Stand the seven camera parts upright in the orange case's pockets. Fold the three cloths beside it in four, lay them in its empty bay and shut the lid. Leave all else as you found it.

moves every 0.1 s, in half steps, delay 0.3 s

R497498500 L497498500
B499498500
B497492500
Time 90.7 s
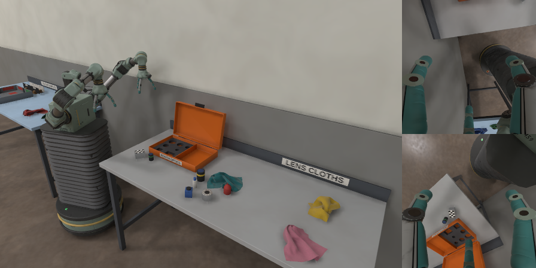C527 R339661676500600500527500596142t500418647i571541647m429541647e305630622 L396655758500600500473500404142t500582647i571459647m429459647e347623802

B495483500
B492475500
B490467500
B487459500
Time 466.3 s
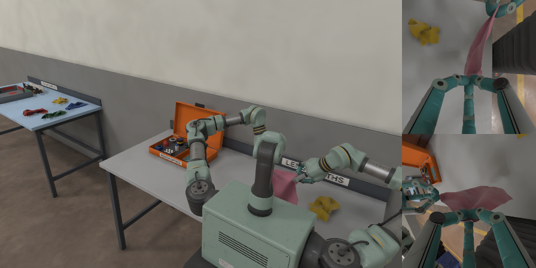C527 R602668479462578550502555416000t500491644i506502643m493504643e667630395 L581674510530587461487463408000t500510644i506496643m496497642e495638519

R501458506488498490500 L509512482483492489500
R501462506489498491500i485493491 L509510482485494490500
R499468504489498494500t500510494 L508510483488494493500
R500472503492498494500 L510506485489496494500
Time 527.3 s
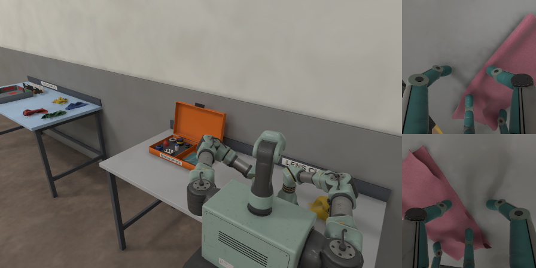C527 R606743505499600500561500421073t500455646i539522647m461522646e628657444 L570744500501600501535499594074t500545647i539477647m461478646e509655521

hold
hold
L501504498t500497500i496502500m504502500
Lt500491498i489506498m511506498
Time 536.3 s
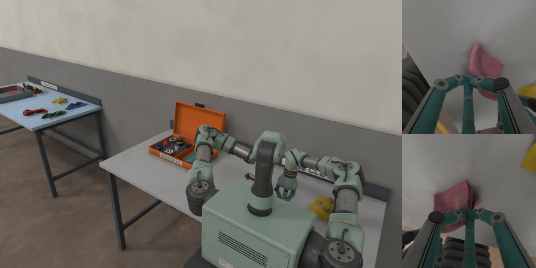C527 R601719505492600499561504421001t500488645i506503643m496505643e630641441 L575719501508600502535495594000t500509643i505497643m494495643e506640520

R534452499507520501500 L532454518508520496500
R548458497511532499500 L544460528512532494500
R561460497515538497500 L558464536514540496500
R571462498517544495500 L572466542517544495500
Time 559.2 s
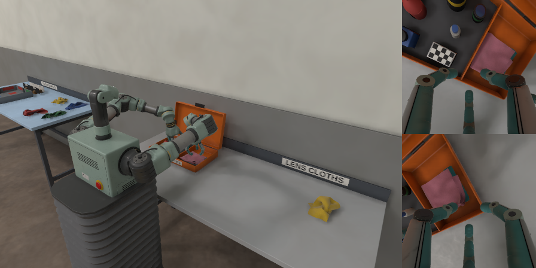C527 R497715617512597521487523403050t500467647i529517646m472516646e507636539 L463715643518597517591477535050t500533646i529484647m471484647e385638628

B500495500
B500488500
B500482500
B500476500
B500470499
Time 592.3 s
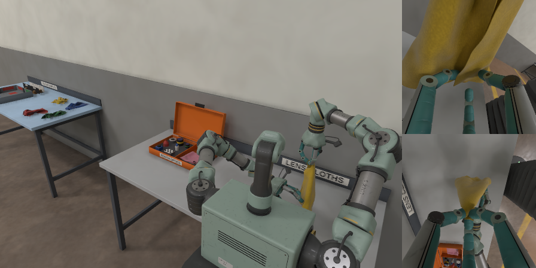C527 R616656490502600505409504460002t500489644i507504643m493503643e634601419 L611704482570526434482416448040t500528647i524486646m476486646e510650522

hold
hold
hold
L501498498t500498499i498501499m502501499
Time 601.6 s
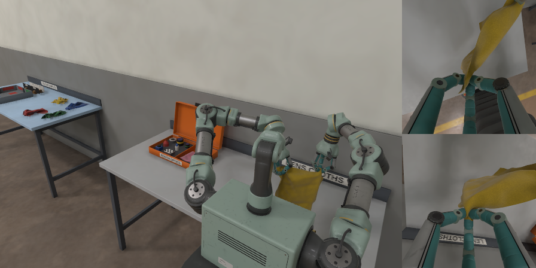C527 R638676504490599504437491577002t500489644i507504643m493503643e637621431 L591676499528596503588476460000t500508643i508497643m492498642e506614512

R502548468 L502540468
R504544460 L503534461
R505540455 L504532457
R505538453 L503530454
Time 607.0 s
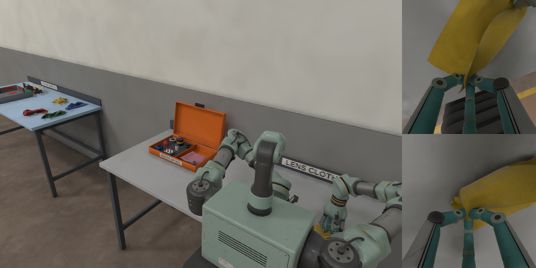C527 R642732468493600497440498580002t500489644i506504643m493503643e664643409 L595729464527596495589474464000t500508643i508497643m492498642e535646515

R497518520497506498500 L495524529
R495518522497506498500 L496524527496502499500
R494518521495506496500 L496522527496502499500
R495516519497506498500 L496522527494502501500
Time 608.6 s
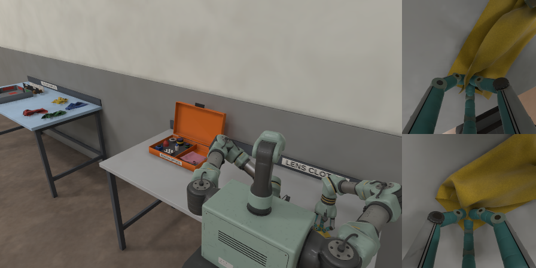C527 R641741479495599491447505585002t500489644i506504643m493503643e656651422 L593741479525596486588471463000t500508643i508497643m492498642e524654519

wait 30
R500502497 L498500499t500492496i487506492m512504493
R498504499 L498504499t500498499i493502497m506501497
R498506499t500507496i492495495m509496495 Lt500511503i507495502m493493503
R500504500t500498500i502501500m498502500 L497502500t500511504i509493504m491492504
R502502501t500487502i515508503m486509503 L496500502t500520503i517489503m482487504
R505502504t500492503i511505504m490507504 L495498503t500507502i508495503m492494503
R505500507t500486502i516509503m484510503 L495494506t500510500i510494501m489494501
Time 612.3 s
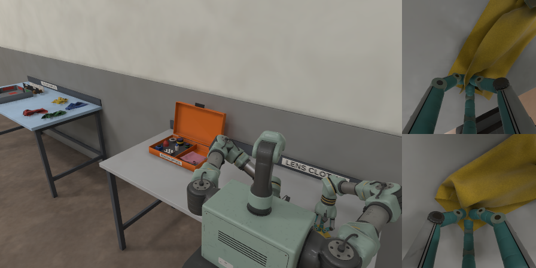C527 R641742479495599491447505585002t500488644i507504643m493503643e655652422 L593742479525596486588471463007t500513644i510495643m491496643e524655519

R507498508t500495500i506503501m494504501 L494492508t500502500i504498500m496498500
R508496509t500489500i510506500m489506500 L494490511t500507500i507496500m493496500
R510494510t500497500i502501500m497502500 L494488511t500503500i503498500m497499500
R510492510t500490500i509505500m491505500 L494484511t500507500i506497500m494497500
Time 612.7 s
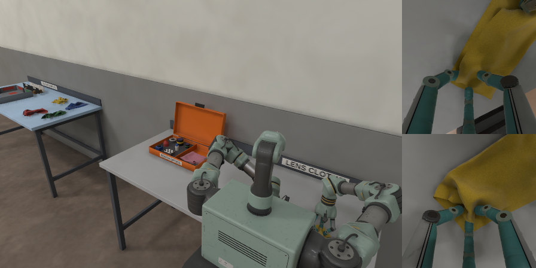C527 R642743480495599491447505585031t500476647i520512647m480512647e655652423 L593742480525596486588471463037t500527647i523487647m477487647e523654519

R510490510t500497500i503502500m497502500 L494482511t500503500i503498500m497498500
R510484510t500489500i510506500m490506500 L493478509t500506500i506497500m494497500
R508478509t500491500i509505500m491505500 L493476509t500503500i503498500m497498500
R508468509 L494470508t500506500i505497500m495497500
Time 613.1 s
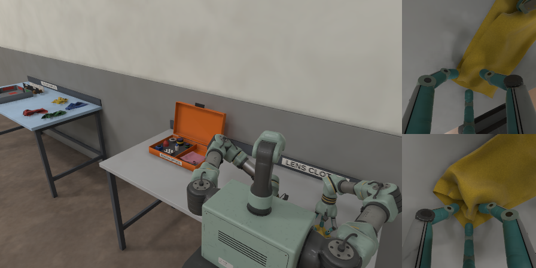C527 R643743482495599491447505585048t500468647i527516647m472516647e654653424 L592741482526596486588471463049t500533647i528484647m472484647e521653520

R507460508 L494464508t500503500i503498500m497498500
R505450504 L496456505t500506500i505497500m495497500
R503442500 L496450505t500504500
R502440494500496500500 L498448503
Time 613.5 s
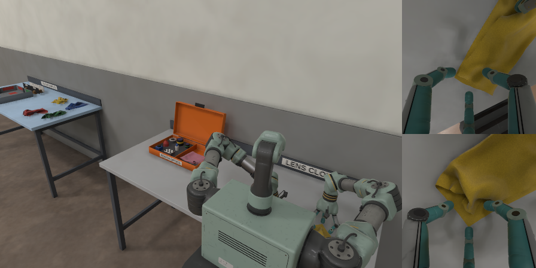C527 R645740483495599491447505585067t500458647i536520647m464521647e653652424 L591738484526596486588471463059t500537647i532481647m468481647e519651520

R500442487500490500500 L499448504
R497448478500482500500 L501448508500500503500e498464496
R497450469503474500500 L504450514502500504500e502458494
R497452462503468500500 L506452518503500505500e505462494
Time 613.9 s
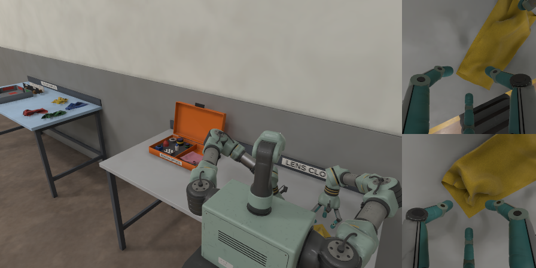C527 R646731484496600491446505584070t500457647i537521647m463521647e654645423 L591730485526596486588471463069t500543647i537479647m463479647e517645520

R495454458503462500500 L507456521505502507500e509464492
R493456454502460501500 L510458523504502508500e511472493
R491460454502458501500 L513460523504502508500e513476493
R489464453502458501500 L514464521504500508500e516478492
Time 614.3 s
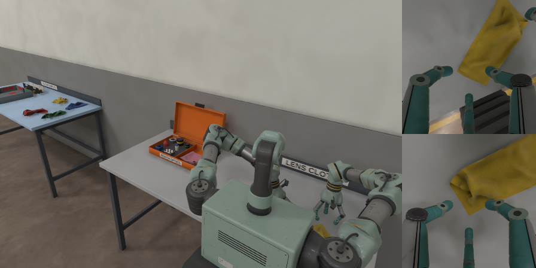C527 R645725481497600492437504578070t500457647i537521647m463521647e656640420 L591723487524596487589473463070t500543647i537479647m463479647e517640520

R487468456502458501500 L515468520505500507500e520478491
R487472456502458501500 L517472521503500505500
R485476458502458501500 L518478519503500505500
R482482458502458501500 L519484518503500505500
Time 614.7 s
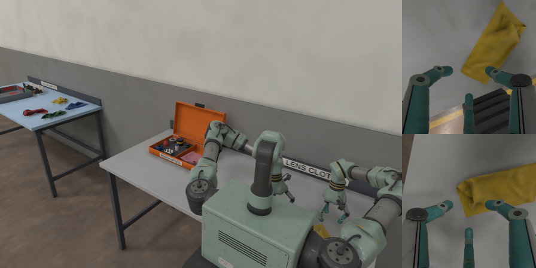C527 R644718473498600493420503560070t500457647i537521647m463521647e659633412 L593717491520597489590478461070t500543647i537479647m463479647e519635518

R481488459503458502500 L521488519505500507500
R480492461503458502500 L522492517505500507500
R477494461503458502500 L523494516505502507500
R476496463503458500500 L524496514505502507500
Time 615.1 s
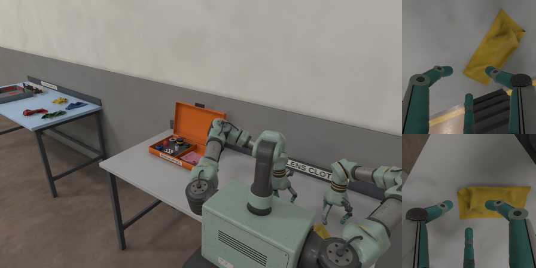C527 R642715467499600493408502540070t500457647i537521647m463521647e661630407 L596714495517598491590481461070t500543647i537479647m463479647e522633517

R475496464503458500500e503490487 L526498513505500507500
R473498466503458500500e503488487 L526498513504500508500
R473498466502458501500 L527498511
R472496468502458501500 L528498510503500505500
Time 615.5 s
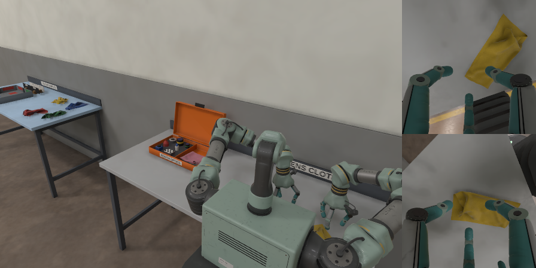C527 R639714461500600495402501518070t500457647i537521647m463521647e663628403 L600713498513599493590485460070t500543647i537479647m463479647e527632515

R471496472502458501500 L529498508505500507500
R470496473502458501500 L531498507505500507500
R470498473503458502500 L532498505505500507500
R469498475504458501500 L533498503505500507500
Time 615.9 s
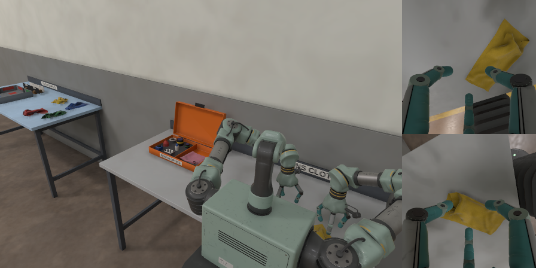C527 R635714456500600496400500496070t500457647i537521647m463521647e663626400 L604713500509599495591489460070t500543647i537479647m463479647e533632513

R468498477504458501500 L534498502505502507500
R466496478503458500500 L533498501505502507500
R468496479502458501500 L533498501503500505500
R468496482502460501500 L531498497503500505500
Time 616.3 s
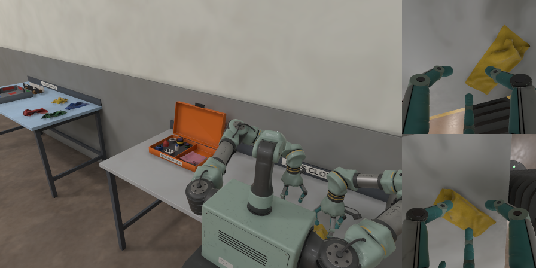C527 R631714452500600498404500473070t500457647i537521647m463521647e664625399 L609714501505600497591494460070t500543647i537479647m463479647e541632509

R468496485502464501500 L529498495503500505500
R473496489502470501500 L522498495
R479498491502478501500 L517498495502500504500
R487498494502486501500 L510498497
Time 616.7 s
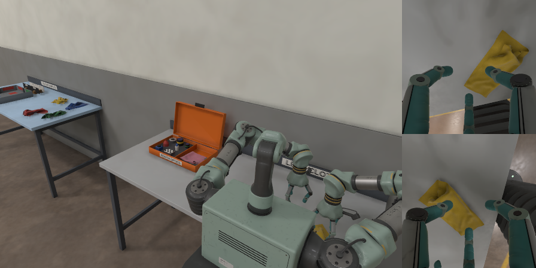C527 R627714450500600499411500455070t500457647i537521647m463521647e664625399 L614714501502600499591497459070t500543647i537479647m463479647e546632507

L504498498
hold
hold
hold
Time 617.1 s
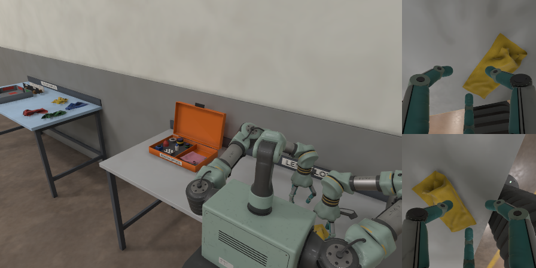C527 R623714448500600500418500442070t500457647i537521647m463521647e663624399 L618714501500600500591500459070t500543647i537479647m463479647e551633504

L501500496501504498500t500491500i492504500m508504500
L507504491501508498500t500488500i489506500m511506500
L517514483501516498500t500488500i489506500m511506500
L528522474501522498500t500497499i496502499m504502499
L540532466501532498500t500492498i490506497m510506497
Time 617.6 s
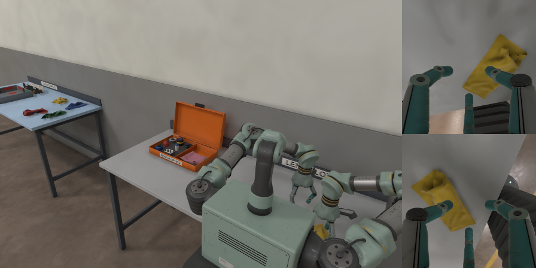C527 R623714448499600500419500442070t500457647i537521647m463521647e663624399 L618714500500600500591500458062t500539647i534480647m466480647e551633503

L552538457501540498500t500497499i497502499m504502499
L559544452501544498500t500491498i490506497m510506497
L561546449502546497500t500501501i502499501m498499501
L561548449502548497500t500497500i496502499m504502499
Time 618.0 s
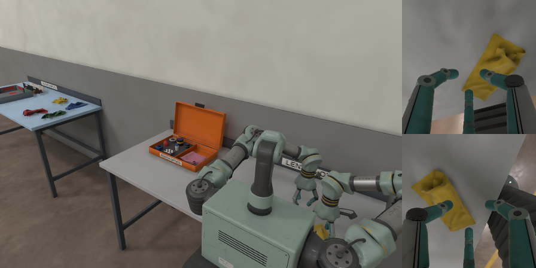C527 R623714448499600500419500442070t500457647i537521647m463521647e663624399 L623718497500600501585500447040t500529646i524486645m476486645e557637500

L558546449502548497500t500503502i505498502m495497502
L553542453502544497500t500502501
L545538459500540497500
L535532469500530497500
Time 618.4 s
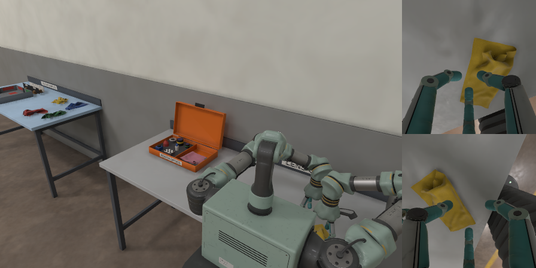C527 R623714448499600500419500442070t500457647i537521647m463521647e663624399 L633725489501600501569500428032t500525646i520488645m480488645e567644493

L523528477500522497500
L514526486
L505528491501506498500
L501528496
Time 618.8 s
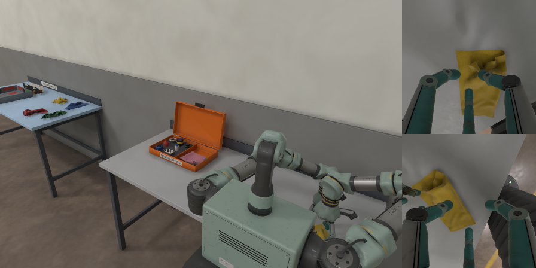C527 R623714448499600500419500442070t500457647i537521647m463521647e663624399 L640731484502600501554500416039t500528647i524487646m476486646e572649487

L498526496
hold
L496508499
hold
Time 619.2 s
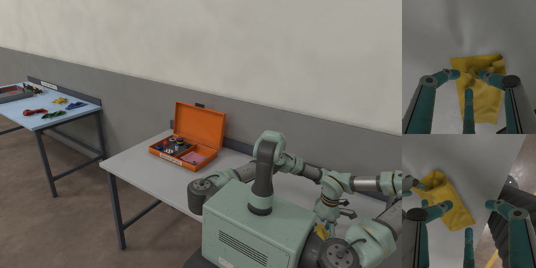C527 R623714448499600500419500442070t500457647i537521647m463521647e663624399 L642736482503600501550500413040t500528647i524487646m476486646e574654485

hold
hold
hold
hold
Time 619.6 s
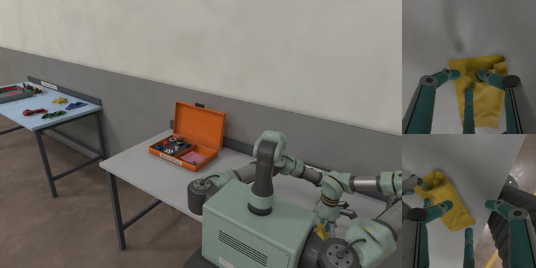C527 R623714448499600500419500442070t500457647i537521647m463521647e663624399 L642738482503600501550500413040t500528647i524487646m476486646e574655485

L496496499
L493496499
hold
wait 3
L496502499
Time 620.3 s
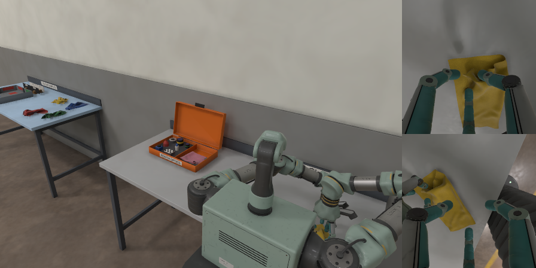C527 R623714448499600500419500442070t500457647i537521647m463521647e663624399 L642738482503600501550500413040t500528647i524487646m476486646e574655485

L497510498
L497518498
L497522498
L496522499
L496520499
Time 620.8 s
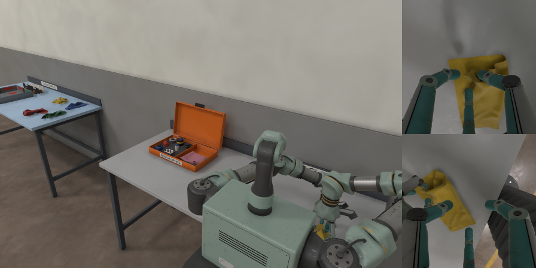C527 R623714448499600500419500442070t500457647i537521647m463521647e663624399 L642740482503600501550500413040t500528647i524487646m476486646e574656485

hold
hold
hold
Lt500497500i497501500m502502500
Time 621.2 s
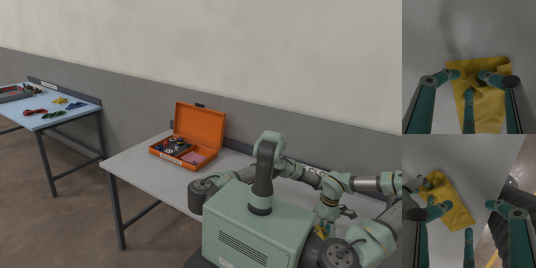C527 R623714448499600500419500442070t500457647i537521647m463521647e663624399 L642743482503600501550500413040t500528647i524487646m476486646e574658484

Lt500494498i492504497m507504497
Lt500488496i485508494m515509494
Lt500485494i482510491m518511491
Lm514508493
Lt500492497i491505496m509505496
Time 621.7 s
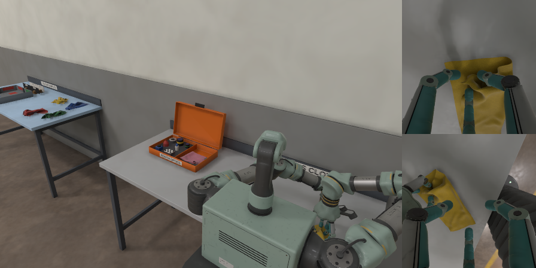C527 R623714448499600500419500442070t500457647i537521647m463521647e663624399 L642744482503600501550500413031t500524646i520489645m479488645e574658484

Lt500494499m506503499
Lt500494499i493504498m507503498
Lt500494498i491505497m508503497
Lt500492497i490506496m509504496
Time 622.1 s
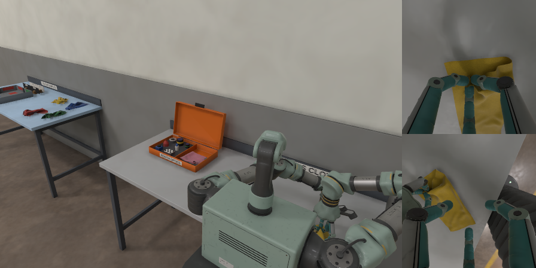C527 R623714448499600500419500442070t500457647i537521647m463521647e663624399 L642744482503600501550500413004t500512641i508496639m492496639e574658484

Li489506494m510505495
Lt500491496
Lt500490495i488506493m511505494
hold
hold
Li488507493
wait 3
Lt500490495
hold
hold
Li487507493m512506494
Lm512506493
Lt500489494
Li487507492
hold
hold
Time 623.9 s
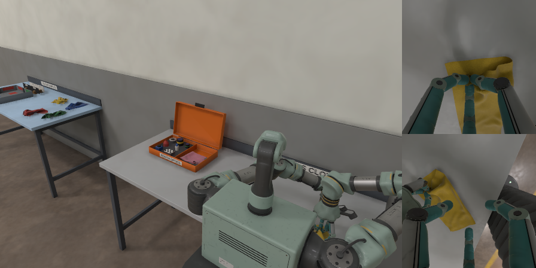C527 R623714448499600500419500442070t500457647i537521647m463521647e663624399 L642744482503600501550500413002t500511644i508496643m493497642e574658484

hold
L497496500500504500500
L500496503501508498500
L505494509502514497500
L509492515502520497500
L511490519504524495500
L511490519502526494500
L509492520502524494500
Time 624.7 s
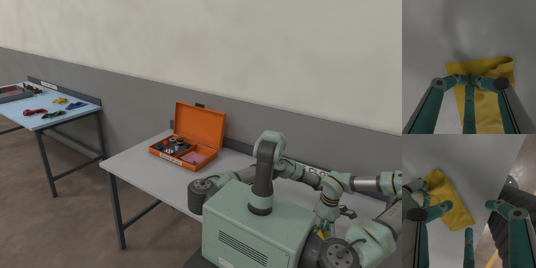C527 R623714448499600500419500442070t500457647i537521647m463521647e663624399 L643743483504600502544500410002t500511644i508496643m493497642e574659484

L509494520505524494500
L508496519505522494500
L508498519505520494500
L505500517505516494500
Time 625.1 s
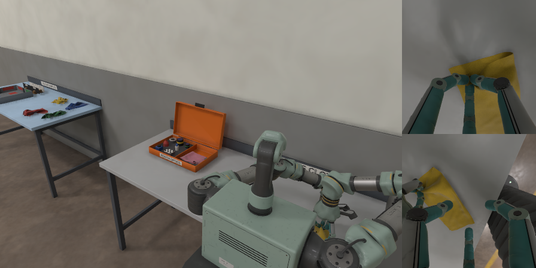C527 R623714448499600500419500442070t500457647i537521647m463521647e663624399 L645742486507600503532500405002t500511644i508496643m493497642e574659484

L504500514502514494500
hold
hold
hold
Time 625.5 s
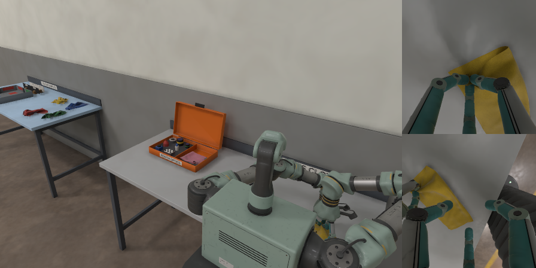C527 R623714448499600500419500442070t500457647i537521647m463521647e663624399 L647743489510599504522502403002t500511644i508496643m493497642e574660484

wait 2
L496496499502498501500
L496498499502492501500
L497502498503484502500
L497504498502478504500
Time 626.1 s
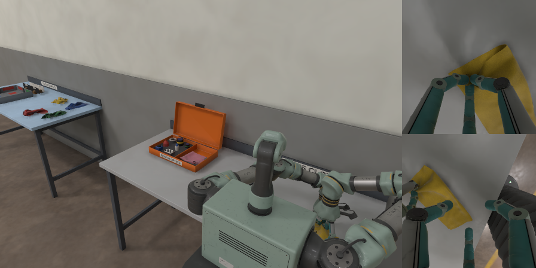C527 R623714448499600500419500442070t500457647i537521647m463521647e663624399 L648743489511599504520502402002t500511644i508496643m493497642e574660484

L497506498502478504500
L497504500502482504500
L498502503t500489494
L499498504t500490495i488507493m511505494
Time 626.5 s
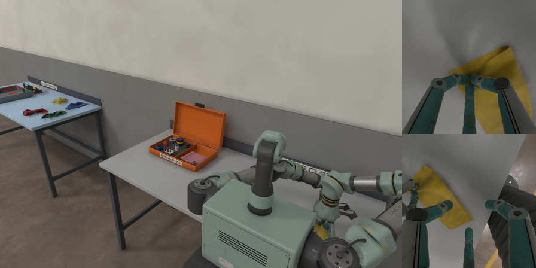C527 R623714448499600500419500442070t500457647i537521647m463521647e663624399 L648744490509599506528503404002t500511644i508496643m493497642e575661482

L499498504i488506493
L501496506t500493497i492504496m507502497
L501498506t500502500i502498501m498497501
L501496506t500508502i508495503m491493504
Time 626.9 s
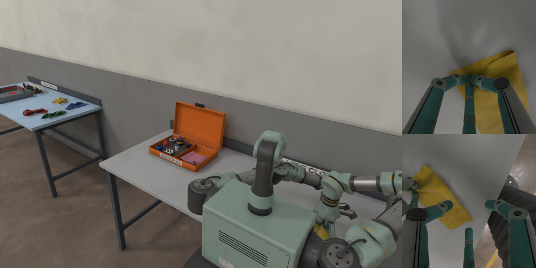C527 R623714448499600500419500442070t500457647i537521647m463521647e663624399 L648744490507599507534504406002t500511644i508496643m493497642e577662480

L501496506t500509502i510494503m490493504
L501496506t500510502i511494503m489493503
L501496506t500505500i506497501m494496501
L499496504t500506500i506497500m495497500
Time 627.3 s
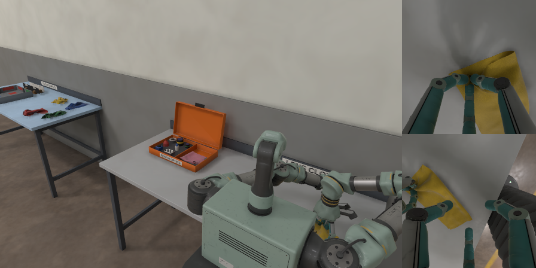C527 R623714448499600500419500442070t500457647i537521647m463521647e663624399 L649744491507599507534504406007t500513645i510494644m490495644e577663479

L499496504i503498500
L499496504t500506500i505497500m495497500
L499496504
L499496504t500505500i505497500m495497500
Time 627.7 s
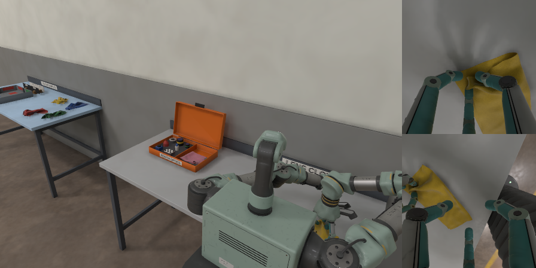C527 R623714448499600500419500442070t500457647i537521647m463521647e663624399 L650744492507599507534504406031t500524646i520489646m480488646e578664477

L499496504m496498500
L498496506t500505500i505497500m495497500
L498496506
hold
